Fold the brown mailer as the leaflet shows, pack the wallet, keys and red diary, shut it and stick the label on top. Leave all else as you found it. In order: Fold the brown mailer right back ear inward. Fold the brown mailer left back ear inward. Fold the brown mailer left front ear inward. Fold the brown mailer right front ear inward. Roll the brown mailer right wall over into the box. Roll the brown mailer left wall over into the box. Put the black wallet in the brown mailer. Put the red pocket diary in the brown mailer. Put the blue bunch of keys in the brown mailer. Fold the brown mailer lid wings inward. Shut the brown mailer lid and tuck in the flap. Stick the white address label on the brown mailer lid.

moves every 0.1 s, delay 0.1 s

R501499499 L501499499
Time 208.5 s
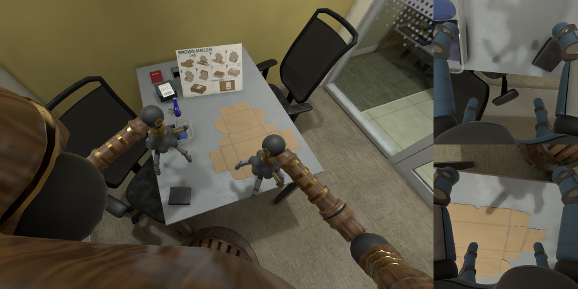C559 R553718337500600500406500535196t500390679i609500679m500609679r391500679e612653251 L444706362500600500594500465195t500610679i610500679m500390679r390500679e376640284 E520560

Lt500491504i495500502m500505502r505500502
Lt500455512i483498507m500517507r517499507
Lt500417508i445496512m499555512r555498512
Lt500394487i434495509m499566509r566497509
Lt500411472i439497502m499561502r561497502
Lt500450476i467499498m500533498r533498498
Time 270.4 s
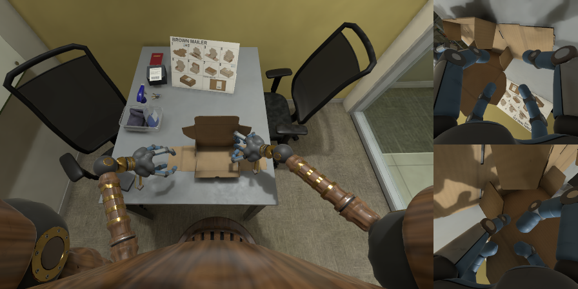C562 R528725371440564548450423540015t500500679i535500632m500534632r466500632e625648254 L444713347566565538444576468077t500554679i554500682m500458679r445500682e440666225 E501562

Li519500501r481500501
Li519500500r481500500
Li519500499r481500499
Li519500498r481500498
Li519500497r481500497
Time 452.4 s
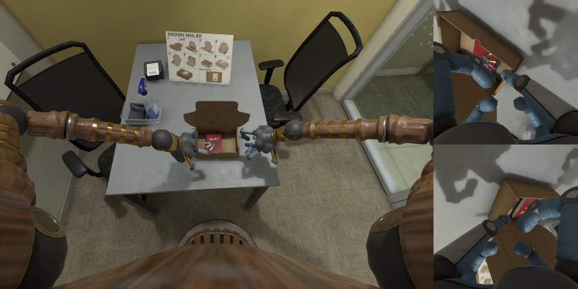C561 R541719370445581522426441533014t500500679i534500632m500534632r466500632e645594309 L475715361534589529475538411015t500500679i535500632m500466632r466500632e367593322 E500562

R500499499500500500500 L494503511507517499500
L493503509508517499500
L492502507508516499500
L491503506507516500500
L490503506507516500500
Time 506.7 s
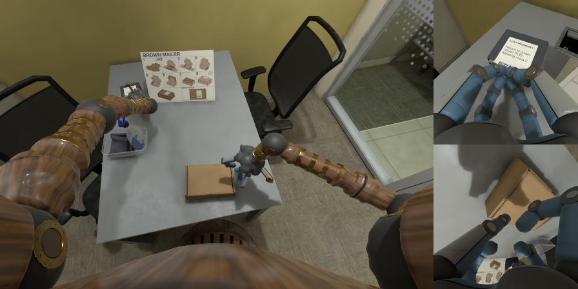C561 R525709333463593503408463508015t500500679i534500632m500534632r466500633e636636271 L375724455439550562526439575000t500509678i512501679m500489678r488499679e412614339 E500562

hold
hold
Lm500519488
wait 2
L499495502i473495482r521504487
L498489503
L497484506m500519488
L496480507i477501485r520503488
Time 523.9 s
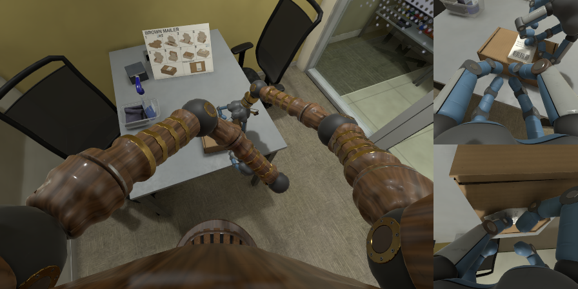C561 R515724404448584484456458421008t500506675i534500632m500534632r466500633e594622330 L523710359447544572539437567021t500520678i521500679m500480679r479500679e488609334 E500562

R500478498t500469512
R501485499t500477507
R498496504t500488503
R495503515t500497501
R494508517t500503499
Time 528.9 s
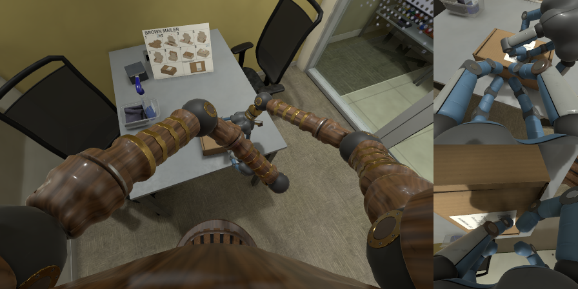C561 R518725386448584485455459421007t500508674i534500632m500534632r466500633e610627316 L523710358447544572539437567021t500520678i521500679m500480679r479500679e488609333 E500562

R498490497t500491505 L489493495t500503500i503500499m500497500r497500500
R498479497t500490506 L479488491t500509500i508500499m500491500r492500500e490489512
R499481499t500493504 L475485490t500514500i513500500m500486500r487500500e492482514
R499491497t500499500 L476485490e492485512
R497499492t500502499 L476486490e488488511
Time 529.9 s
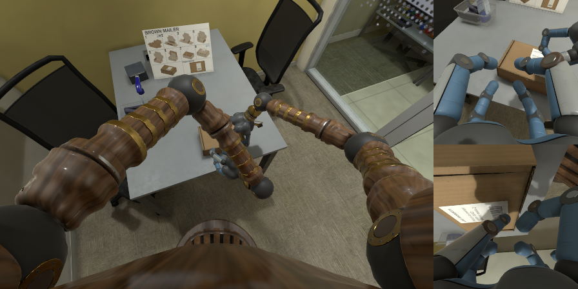C561 R517722382449585485456459420015t500500679i534500632m500534632r466500633e613627315 L504699351448544573539436567050t500535678i534500679m500465679r466500679e480596344 E500562

R499509499 L475487490e496484507
R499505498 L477487491
Rt500492505 L486492494
Rt500491505
Rt500489506
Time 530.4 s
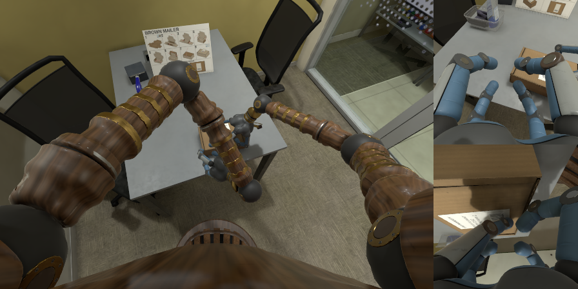C561 R517725382449584485456459420007t500507674i534500632m500534632r466500633e612628315 L493693347447544573539436567050t500535678i534500679m500465679r466500679e477589347 E500562

Rt500488507
Rt500489507
Rt500488507
R499496497t500484509
R499482498
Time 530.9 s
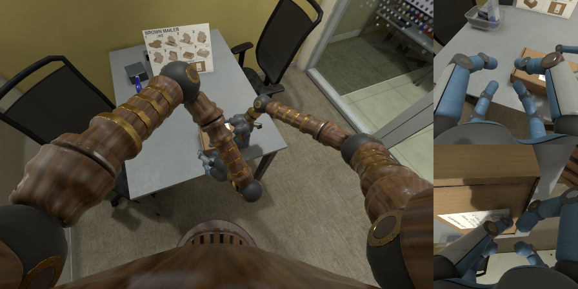C561 R517725382449584485456458421008t500507675i534500632m500534632r466500633e611628315 L493693347447544572539437567050t500535678i534500679m500465679r466500679e477589347 E500562

R503471501t500484508 L499499499
R511466505t500495502
R521467508t500506497
R529470512t500508496
R534471515t500507496
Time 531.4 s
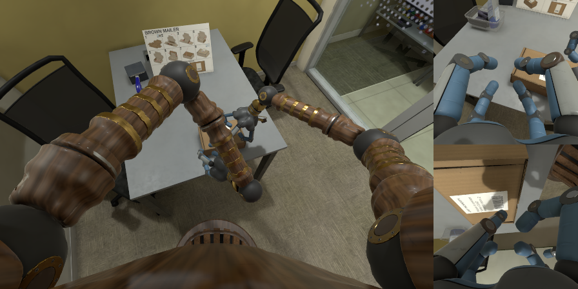C561 R522711384449585485455459420022t500492683i534500632m500534632r466500633e619621315 L493692347447544572539437567050t500535678i534500679m500465679r466500679e477589347 E500562

R535472516t500504498
R535472516
R535472515e511486502
R527477511e507490502
R512489504
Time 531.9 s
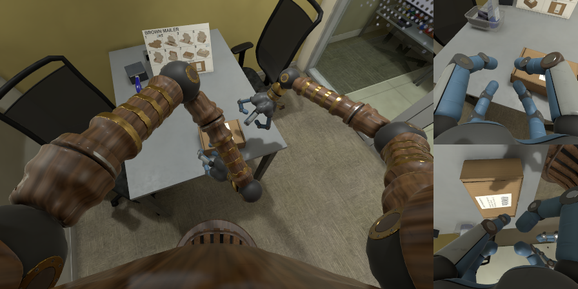C561 R542696392449585485455459420015t500500679i534500632m500534632r466500633e628612314 L493692347447544572539437567050t500535678i534500679m500465679r466500679e477589347 E500562

hold
R498500499
hold
hold
hold
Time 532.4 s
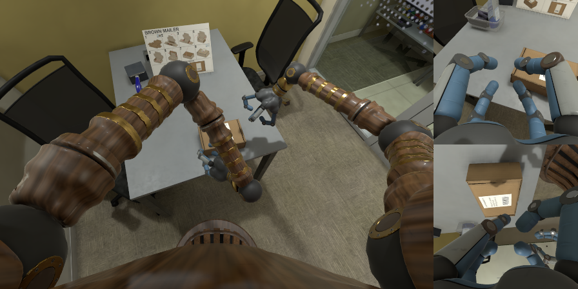C561 R545693394449585485456459420015t500500679i534500632m500534632r466500633e629611314 L493692347447544572539437567050t500535678i534500679m500465679r466500679e477589347 E500562

R499500499
hold
hold
hold
hold
hold
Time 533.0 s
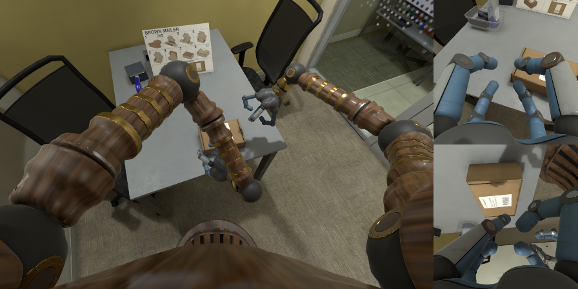C561 R545694394449585485456459420015t500500679i534500632m500534632r466500633e629611314 L493692347447544572539437567050t500535678i534500679m500465679r466500679e477589347 E500562

hold
hold
hold
hold
hold
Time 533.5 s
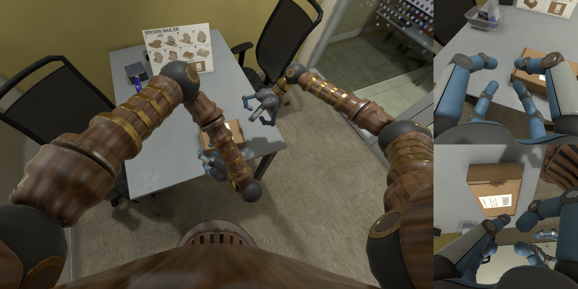C561 R545694394449585485456459420015t500500679i534500632m500534632r466500633e629611315 L493692347447544572539437567050t500535678i534500679m500465679r466500679e477589347 E500562

done
